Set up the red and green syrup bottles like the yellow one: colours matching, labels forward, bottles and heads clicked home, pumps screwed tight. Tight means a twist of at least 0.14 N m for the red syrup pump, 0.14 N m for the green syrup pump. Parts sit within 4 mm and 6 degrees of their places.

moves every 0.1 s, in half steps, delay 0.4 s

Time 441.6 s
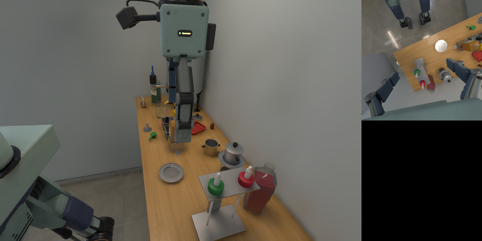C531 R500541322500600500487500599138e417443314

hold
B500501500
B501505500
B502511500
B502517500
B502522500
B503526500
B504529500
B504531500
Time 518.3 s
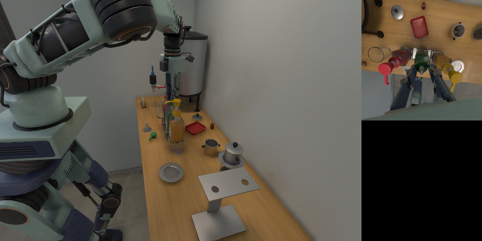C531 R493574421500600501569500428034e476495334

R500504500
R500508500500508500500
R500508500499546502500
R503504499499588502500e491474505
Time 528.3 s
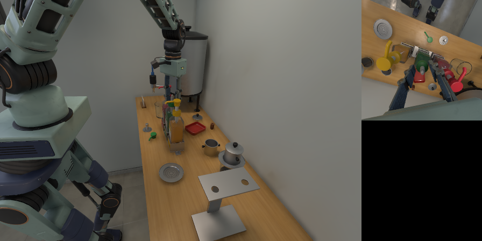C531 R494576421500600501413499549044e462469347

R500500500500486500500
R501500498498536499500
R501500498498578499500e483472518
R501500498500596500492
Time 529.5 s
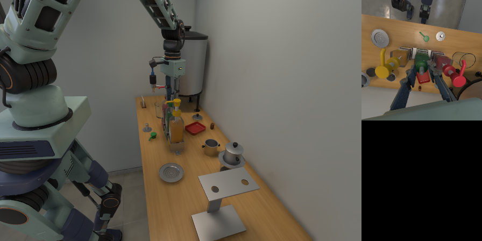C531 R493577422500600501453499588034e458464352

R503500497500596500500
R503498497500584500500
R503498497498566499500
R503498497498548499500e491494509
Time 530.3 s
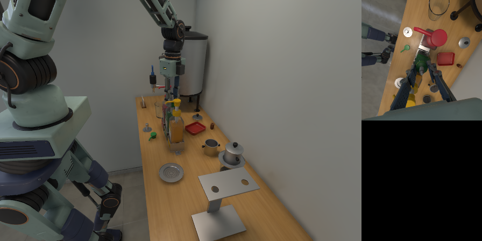C531 R493577422499600501567500574034e450458362

R500500500500500500500
hold
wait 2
R501500498500500500515
hold
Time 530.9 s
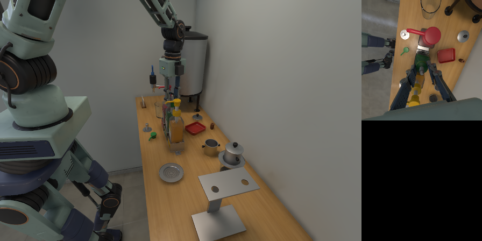C531 R493577422499600501572500569034e450457362

R500500500
hold
hold
hold
R501484498498502499500
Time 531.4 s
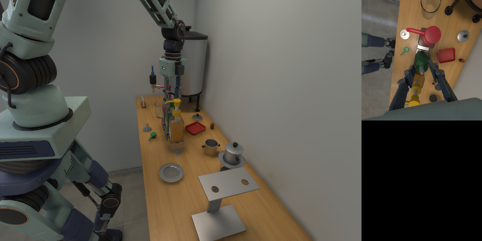C531 R493577422499600501572500569049e450457362

R502466496498500499500
R497438497499488497500
R489420495499472497500
R478426494496452498500e456474482
R469450495496436498500e463480481
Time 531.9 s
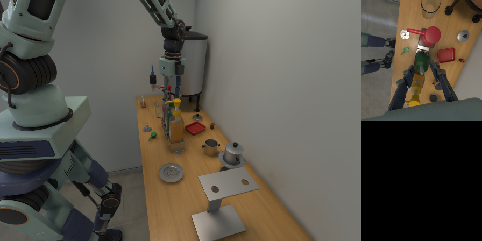C531 R493576422499600501573500569049e449457362

R463502494495426496500e477490483
R457548493496422494500e496500485
R458578491498428495500
R460592492500432496500
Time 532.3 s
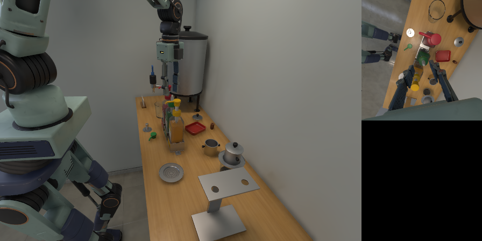C531 R490560421502600500552499585049e438450358

R461594493500436496500
R463594494502440496500
R463596494502440496500e549530507
R465592495502444496500e551532515
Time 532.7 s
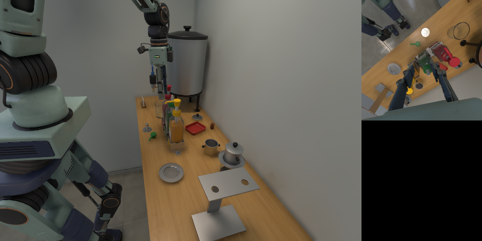C531 R481571419507600500498500600049e440452356

R470580497502454496500e544530525
R480566500503468497500
R489546499503482499500
R496528498
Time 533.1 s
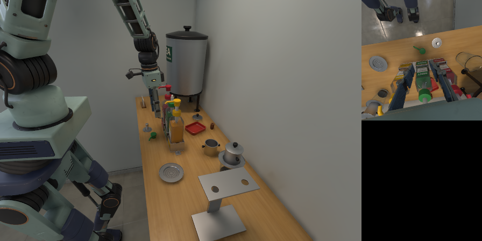C531 R474589417509600504458500591049e448456357

R500512500
R501504503500500500500
hold
hold
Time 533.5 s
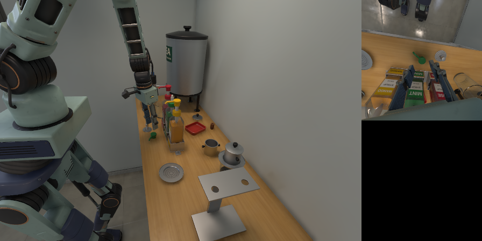C531 R469605417509599508435499576049e456462363

hold
R502512501
R504526502500498500495
R505542504
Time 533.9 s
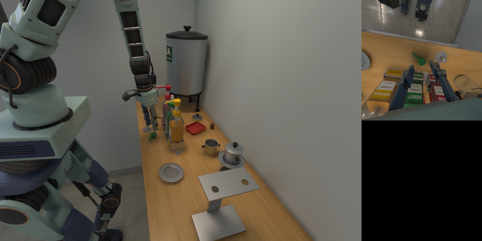C531 R469606417509599508435500576049e457463364

R505550504500498500496
R503542503
R503526503
R499512502
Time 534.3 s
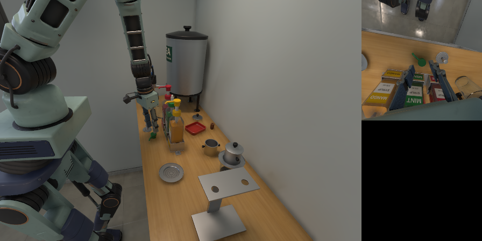C531 R470610418509599508435499576044e459465365

hold
hold
R500500500500500500472
hold
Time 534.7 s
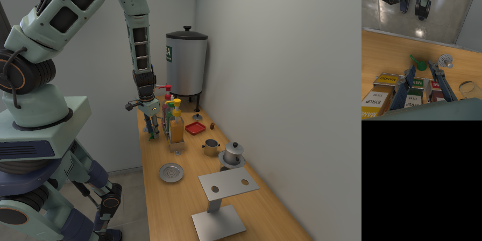C531 R470618418508599508434499575044e464470371

hold
hold
hold
hold
hold
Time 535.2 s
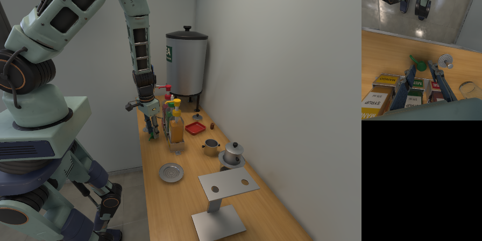C531 R470618418509599508434499575031e464471371

hold
R499484497
R499466497
R499440497500506500500e466462464
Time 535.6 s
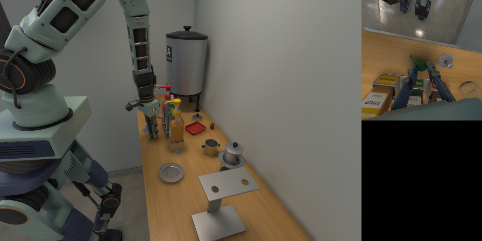C531 R470618418509599508434499575028e464471371

R501418498500510500500e452452451
R508402502500518500500e443450447
R513400506500526500500e441454455
R518398508499532502500e440458463
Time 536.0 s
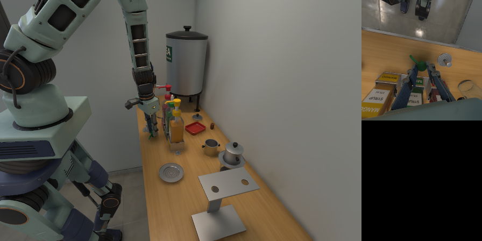C531 R470615418509599508434500575028e462468370

R520398509499534502500e437462473
R520398509500534500500e436466481
R520398509500534500500e439470489
R523398508499536502500e444474498
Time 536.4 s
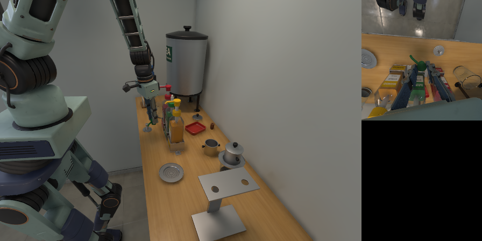C531 R472595418510599507445500583028e450457360

R530402507499540502500e451480506
R542410509500550500500e473490512
R557424506500558500500
R563466503500554500500
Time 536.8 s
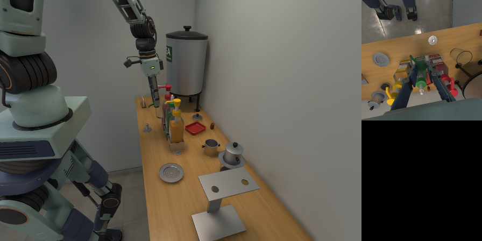C531 R476570420512599504470500596028e432448355

R560508499500544500500
R542524500499530497500
R518522499499512497500
hold
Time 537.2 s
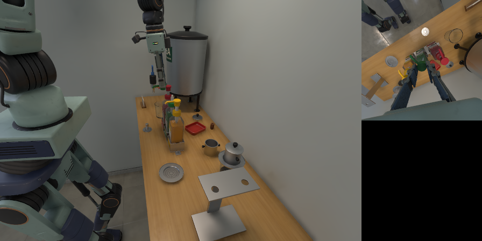C531 R486552422511599500507500600028e432447358

R501502498
hold
hold
hold
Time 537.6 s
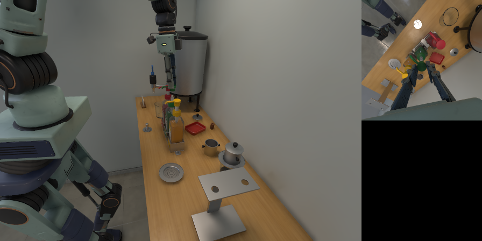C531 R493556422511599497525500597028e438450359

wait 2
R499510502
R498518504
R498522504
R499520502
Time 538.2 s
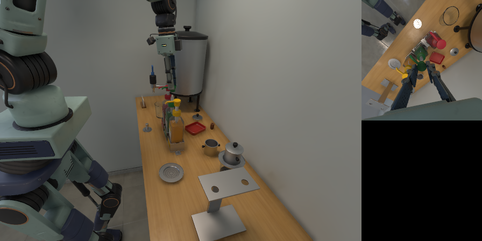C531 R493557422512599497525500597028e437450359

R500518500
R500516500
R500518500
R500524500
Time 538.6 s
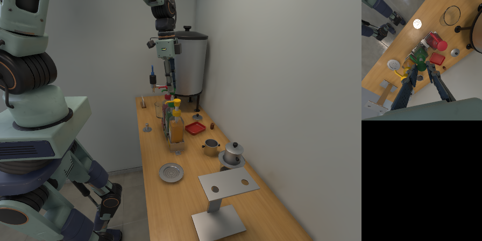C531 R493561422511599497525500597028e440451360

R502528501
R502534501
R500528500
hold
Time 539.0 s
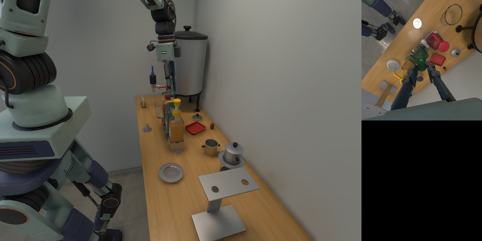C531 R493563422512599497525500597028e441452361

hold
R500514500e513508495
R500504500500502504515
R500502500
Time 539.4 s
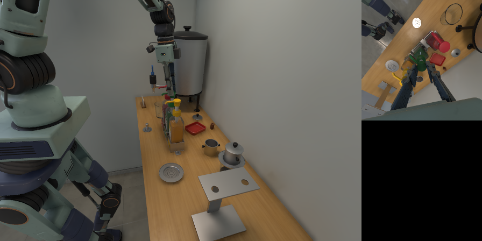C531 R493564422513599497525499597028e441452361

R500502500499500502500
hold
R500498500
hold
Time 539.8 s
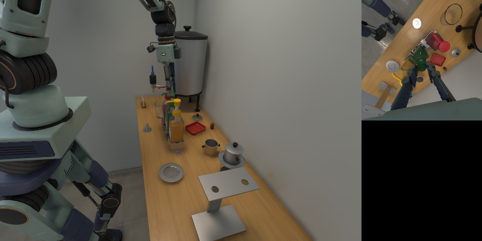C531 R493564422511599497526500597035e441452360

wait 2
R497488501
R495474502500500500505
R487452499
R478436496500500500513
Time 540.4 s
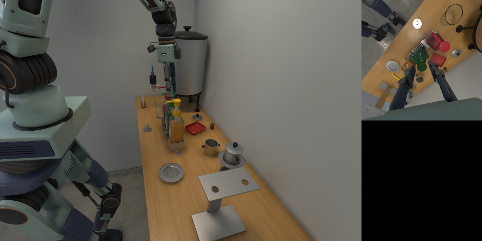C531 R493564422511599497525500597043e442452360

R466428493
R457428489500500500513
R457438489e418474506
R465450490499500502505e428482513
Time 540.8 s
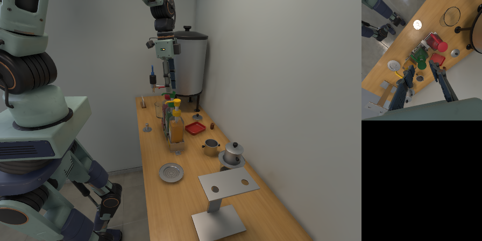C531 R491556422511599497525500597050e434448359

R477466492e446490517
R486480498e467496513
R492492498e487498505
Re498500499
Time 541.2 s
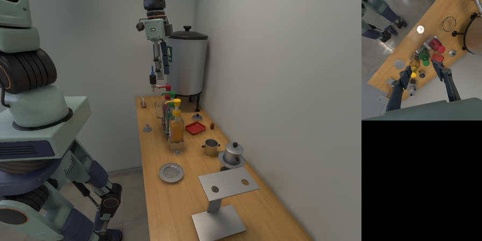C531 R482542420512599498525499597069e415442361

hold
hold
hold
hold
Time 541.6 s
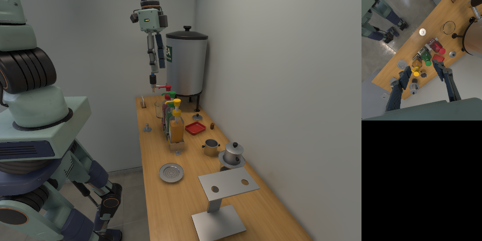C531 R479538419511599497525500597070e410442363

hold
hold
hold
hold
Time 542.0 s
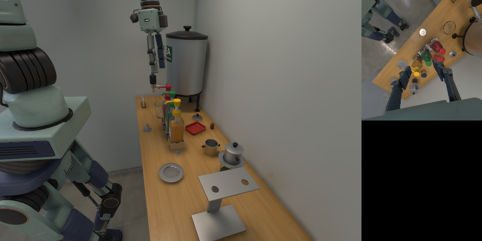C531 R479538419511599497525500597070e411442363

hold
hold
hold
hold
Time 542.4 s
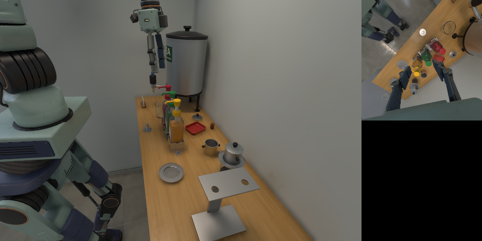C531 R479538419511599497525500597070e411442363

hold
hold
hold
hold
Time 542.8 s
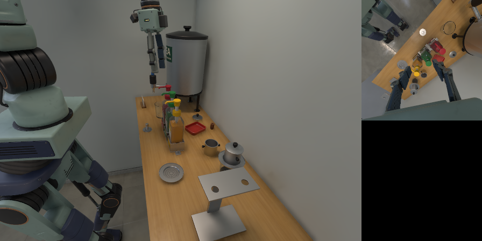C531 R479538419511599497525500597070e411442363

done
